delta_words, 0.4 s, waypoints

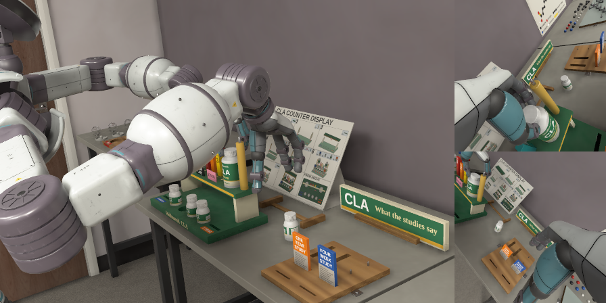R 64 412 1144, 0 100 0, 62 0 79, 119, tips 22 -13 152, 34 128 154, 9 129 154. L -42 502 1656, 1 100 -1, -100 1 10, 35, tips 22 -30 153, 34 -85 154, 9 -85 154. Base. Camera 744, -3 29 96, 99 10 0

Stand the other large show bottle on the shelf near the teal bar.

R right 12 down 40 away 33 cw 4 close 16t500510501i500490501m500488500 L down 1 tipaway 0 open 1t500501500i500499500m500499500 B500500500
